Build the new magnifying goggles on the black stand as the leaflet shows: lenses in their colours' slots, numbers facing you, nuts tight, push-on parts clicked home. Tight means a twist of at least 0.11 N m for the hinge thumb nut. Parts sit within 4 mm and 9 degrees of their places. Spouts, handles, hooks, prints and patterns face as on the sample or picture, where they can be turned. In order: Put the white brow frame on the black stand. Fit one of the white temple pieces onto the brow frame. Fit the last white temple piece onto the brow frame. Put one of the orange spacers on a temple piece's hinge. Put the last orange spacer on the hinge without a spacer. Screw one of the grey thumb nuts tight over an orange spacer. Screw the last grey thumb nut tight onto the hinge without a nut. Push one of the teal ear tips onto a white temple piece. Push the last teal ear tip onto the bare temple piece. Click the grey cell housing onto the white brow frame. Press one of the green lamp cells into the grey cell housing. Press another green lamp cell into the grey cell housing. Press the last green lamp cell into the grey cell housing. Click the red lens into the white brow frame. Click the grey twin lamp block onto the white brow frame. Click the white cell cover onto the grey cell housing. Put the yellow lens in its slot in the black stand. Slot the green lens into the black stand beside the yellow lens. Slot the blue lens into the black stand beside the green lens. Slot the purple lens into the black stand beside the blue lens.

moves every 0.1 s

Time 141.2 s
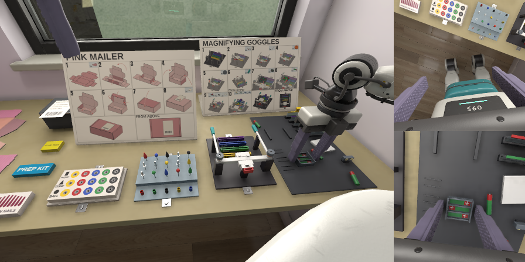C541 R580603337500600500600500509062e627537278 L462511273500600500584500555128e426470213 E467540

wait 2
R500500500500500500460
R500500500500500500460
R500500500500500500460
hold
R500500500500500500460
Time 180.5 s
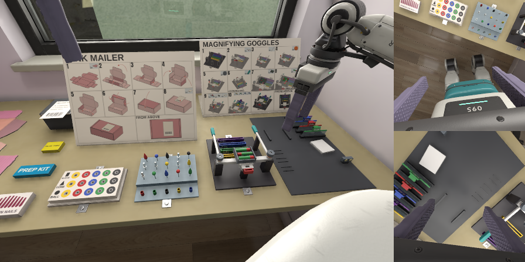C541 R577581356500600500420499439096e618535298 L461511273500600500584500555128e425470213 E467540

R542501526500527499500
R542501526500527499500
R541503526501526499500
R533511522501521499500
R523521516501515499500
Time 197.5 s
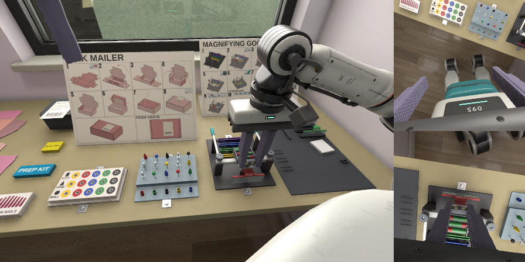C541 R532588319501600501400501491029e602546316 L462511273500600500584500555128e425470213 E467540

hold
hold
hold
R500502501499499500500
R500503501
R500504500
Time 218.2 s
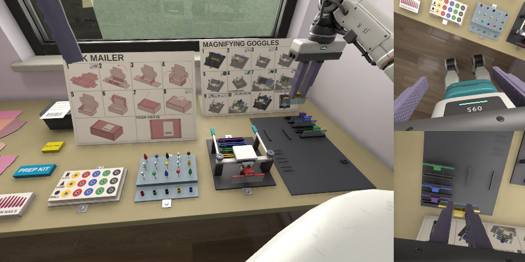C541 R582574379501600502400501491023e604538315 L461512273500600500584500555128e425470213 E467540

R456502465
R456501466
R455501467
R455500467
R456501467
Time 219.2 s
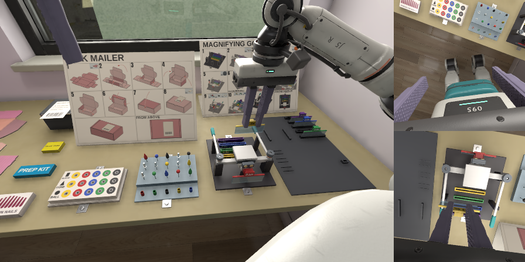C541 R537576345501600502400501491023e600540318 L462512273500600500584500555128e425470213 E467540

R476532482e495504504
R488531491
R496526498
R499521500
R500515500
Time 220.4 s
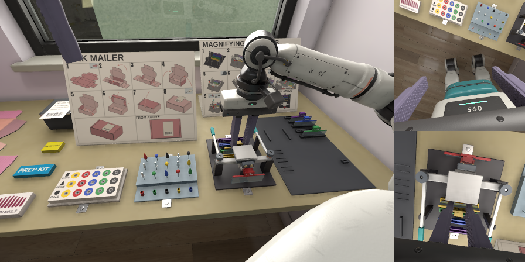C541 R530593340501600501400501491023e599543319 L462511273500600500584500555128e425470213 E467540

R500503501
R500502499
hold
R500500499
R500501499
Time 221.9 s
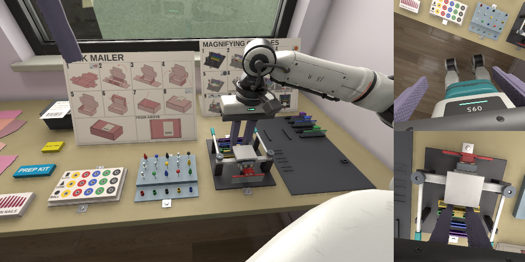C541 R530597340500600501400500491023e601544318 L462511273500600500584500555128e425470213 E467540

hold
hold
R500500500500500500510
R500500500500500500509
hold
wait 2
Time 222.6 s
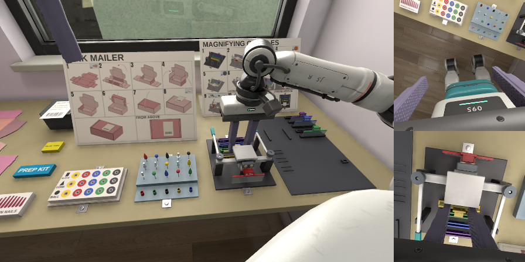C541 R530597340500600501400500491033e601544318 L461511273500600500584500555128e425470213 E467540

hold
hold
hold
hold
hold
R500492500
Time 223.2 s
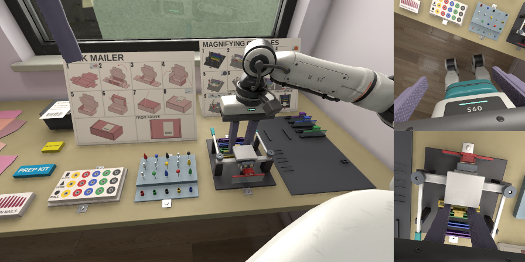C541 R530597340500600501400500491032e601544318 L462511273500600500584500555128e425470213 E467540

R501482501
R505471502
R513464505500500500504
R527470509
R540481513
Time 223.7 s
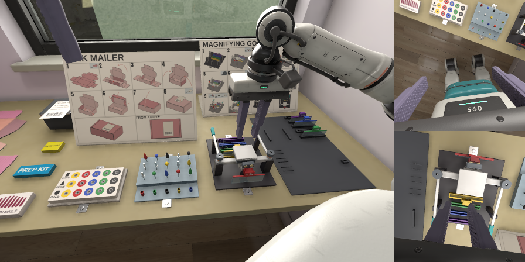C541 R537582342500600501400500491036e603541316 L462511273500600500584500555128e425470213 E467540

R547492516
R548498517
R548500517
R549500516
R549500516500500499500
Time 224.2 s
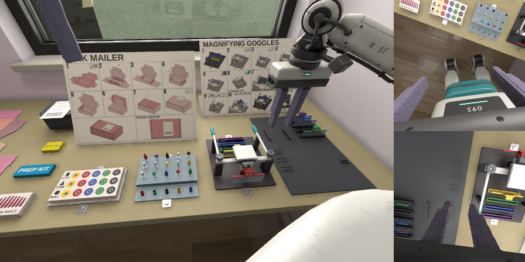C541 R563580351499600500400499491036e615538303 L461511273500600500584500555128e425470213 E467540

R549500517
R549500517
R549500516
R548500516
R546503516
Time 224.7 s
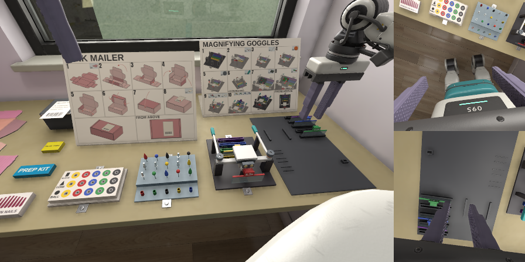C541 R590580360500600500400500491036e620536295 L461511273500600500584500555128e425470213 E467540

R539514514e503502497
R529525510
R515525506
R504519501500500500500
R500510500
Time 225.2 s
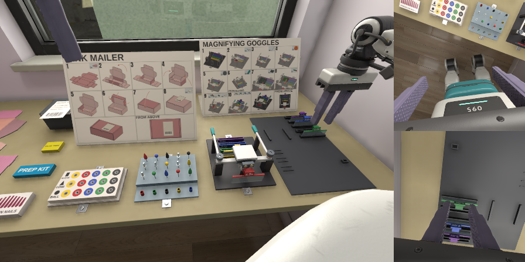C541 R603590365500600500400500491036e621536293 L461511273500600500584500555128e425470213 E467540

hold
hold
hold
hold
R499504499
R499509499
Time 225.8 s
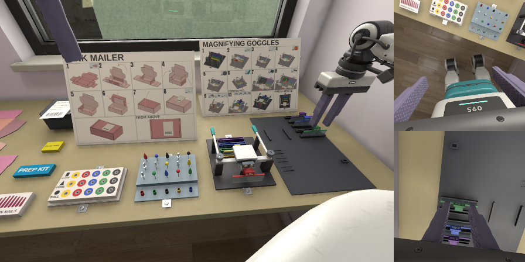C541 R603592365500600500400500491036e621536293 L462511273500600500584500555128e425470213 E467540

R500511499
R500510499
R500509499
R500508500
hold
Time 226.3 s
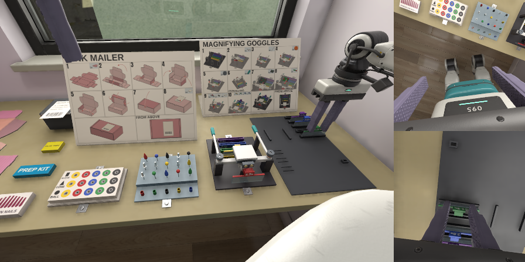C541 R603597364500600500400500491036e622536292 L462511273500600500584500555128e425470213 E467540

hold
R500500500500500499463
hold
R500500500500500500500
R500500500
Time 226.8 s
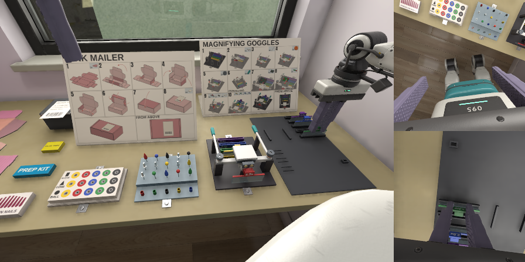C541 R603597364500600500400500491023e622536292 L462511273500600500584500555128e425470213 E467540

hold
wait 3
R500492500
R499482500
R499470500
R496462499
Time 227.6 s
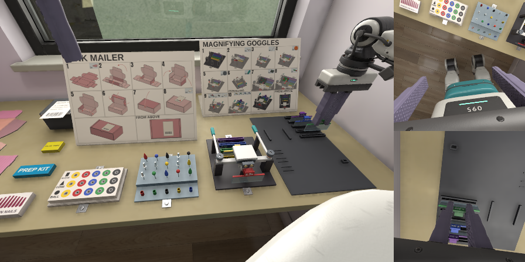C541 R602587364500600500400500491023e621536293 L461511273500600500584500555128e425470213 E467540

R484461496
R470467493
R459480490
R453493488
R450499487
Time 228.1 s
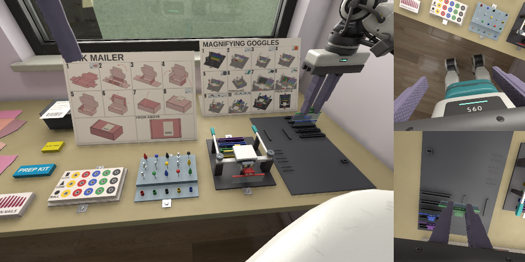C541 R583575359501600501400501491023e618537299 L462511273500600500584500555128e425470213 E467540

R449500487
R449500488
R449501488
R450501487e481503522
R450500487e479501523 Le499499500
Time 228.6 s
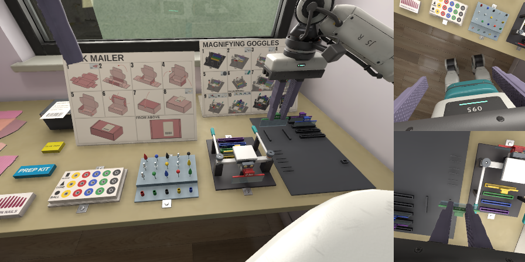C541 R557576353501600500400501491023e610539309 L462512273500600500584500555128e425470213 E467540

R450500488e474502524
R450503488e473504525
R455513489e475504520
R462523491
R476529494
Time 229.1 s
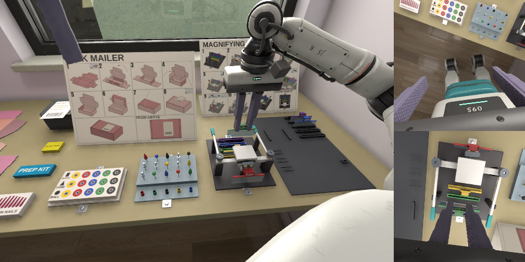C541 R532581347501600500400501491023e596541321 L462512273500600500584500555128e425470213 E467540

R490530497
R498525500
R500518500
R500509500
hold
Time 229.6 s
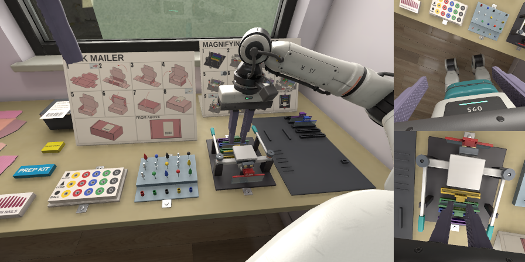C541 R530593346500600500400500491023e597544320 L462512273500600500584500555128e425470213 E467540

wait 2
R500502501500500498500
R500504502501500497500
hold
R501502500
R501501499
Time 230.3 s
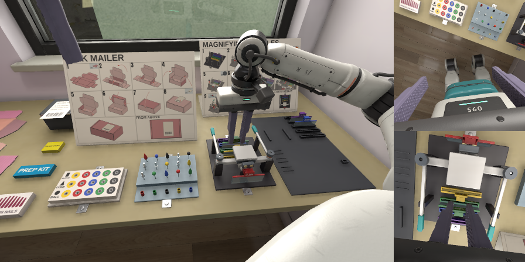C541 R530594347503600501400503491023e596545321 L461512273500600500584500555128e425470213 E467540

R500501499
R500501498
hold
R499501499
R498501499
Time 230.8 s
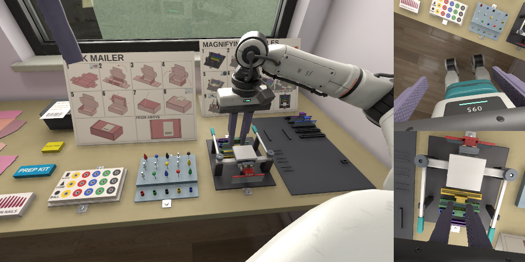C541 R530594346503600501400503491023e596545321 L462512273500600500584500555128e425470213 E467540

R499502500499500501500
R500503500499500502500
R501504501
R501504501500500501500
R501504501
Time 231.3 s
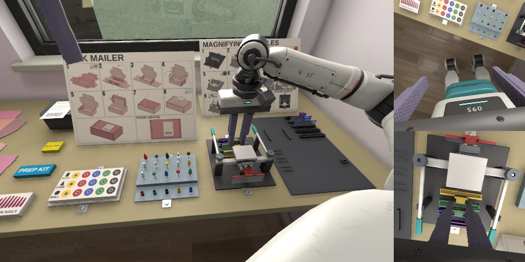C541 R530596346501600500400501491023e598545320 L462512273500600500584500555128e425470213 E467540

R500503500
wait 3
R500500500500500500510
R500500500500500500509
hold
hold
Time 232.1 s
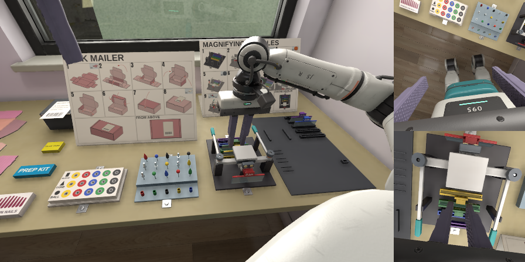C541 R530597346501600500400501491031e598545320 L462512273500600500584500555128e425470213 E467540

hold
hold
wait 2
R500493500
R501484501
R507473504
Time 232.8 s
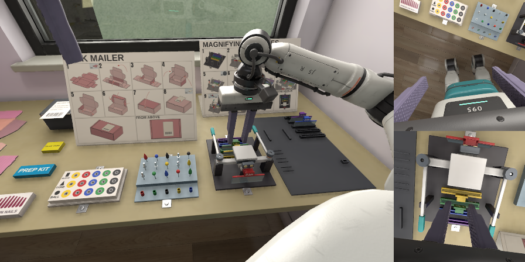C541 R530592347501600500400501491032e597545320 L462512273500600500584500555128e425470213 E467540

R517468508500500500504
R530476513
R540489518
R545496520
R546499521
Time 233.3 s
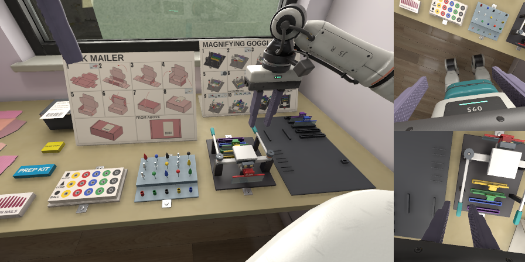C541 R547583354500600500400500491036e605541314 L462512273500600500584500555128e425470213 E467540

R546500521
R547500521
R546500520
R546500520
R546500521
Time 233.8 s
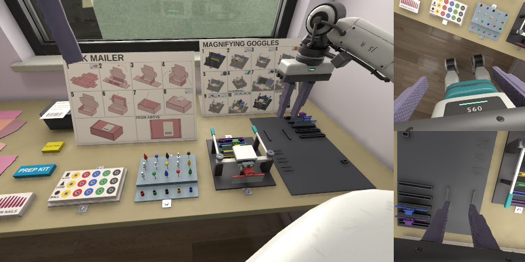C541 R575583367500600500400500491036e612539307 L462512273500600500584500555128e425470213 E467540

R546500521
R546500521
R545502520
R539509518
R531515515
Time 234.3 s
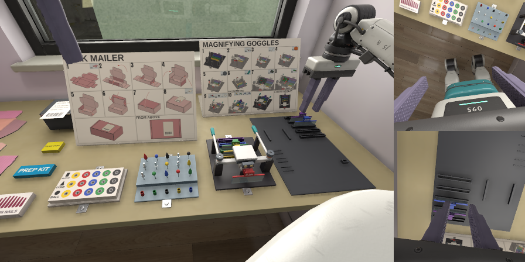C541 R597585376500600500400500491036e612539306 L462512273500600500584500555128e425470213 E467540

R518518509
R506516504
R500509501
R499503500500500500500
hold
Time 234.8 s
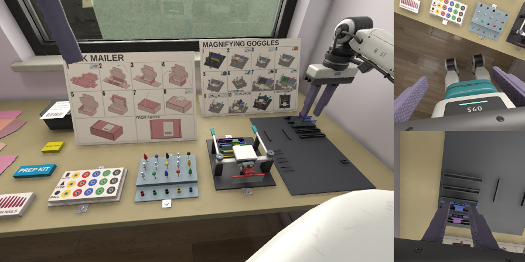C541 R601591379500600500400500491036e613540306 L461512273500600500584500555128e425470213 E467540

hold
R500507500
R500513500
R500514499
R499512500
R500507500
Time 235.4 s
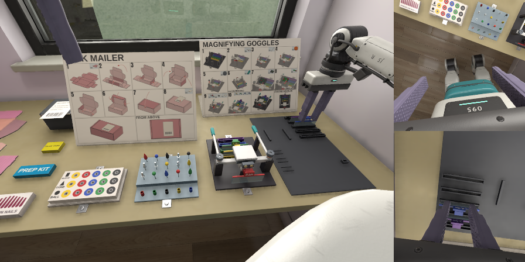C541 R601597379500600500400500491036e613540305 L462512273500600500584500555128e425470213 E467540

R500502500
hold
R499500500500500500463
hold
R500500500
hold
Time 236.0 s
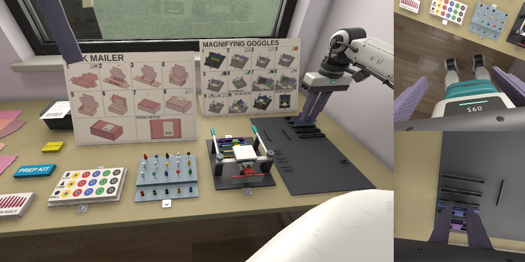C541 R601597378501600500400501491024e613540305 L462512273500600500584500555128e425470213 E467540

hold
hold
R500492500
R500483500
R500472500
R498464499
